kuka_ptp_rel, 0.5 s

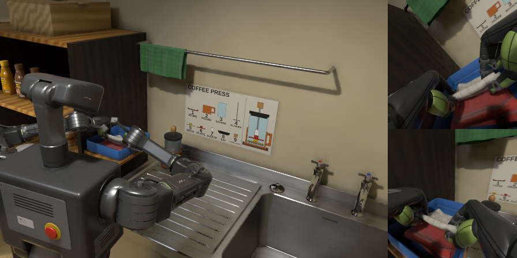R joints 73 12 -73 93 -154 56 -84, 571 148 198, 22 66 -72, 96 -1 28, 4, tips 16 29 124, 17 53 125, 6 43 68, -10 42 59, -21 40 53. L joints 73 57 -69 115 30 -69 63, 582 242 198, 44 4 -90, -90 -2 -44, 0, tips 14 -36 124, 16 -54 125, 7 -44 67, -10 -42 59, -22 -40 53. Torso joints 462. Base. Camera -549 -565 832, 86 31 -40, 35 -93 4

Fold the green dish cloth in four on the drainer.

R: PTP_REL {A1 -0.06, A2 0.02, A3 -0.15, A4 1.78, A5 -0.09, A6 1.98, A7 0.74}
R: GRIP(16.9)
R: SET_thumb({thumb_x 0.0, thumb_y -1.4, thumb_z 0.0})
R: SET_index({index_x -0.2, index_y 4.9, index_z -0.1})
R: SET_middle({middle_x 0.1, middle_y 0.1, middle_z 4.2})
R: SET_ring({ring_x 0.1, ring_y -0.9, ring_z 3.6})
R: SET_little({little_x -0.3, little_y -0.1, little_z 2.9})
L: PTP_REL {A1 1.11, A2 1.03, A3 -0.83, A4 1.43, A5 2.04, A6 -1.09, A7 0.21}
L: GRIP(18.2)
L: SET_thumb({thumb_x 0.1, thumb_y 5.2, thumb_z 0.2})
L: SET_index({index_x -0.3, index_y -6.9, index_z -0.1})
L: SET_middle({middle_x 0.1, middle_y -0.1, middle_z 2.7})
L: SET_ring({ring_x -0.1, ring_y 1.0, ring_z 4.8})
L: SET_little({little_x -0.3, little_y 0.1, little_z 2.9})
SET_torso({t1 1.2})
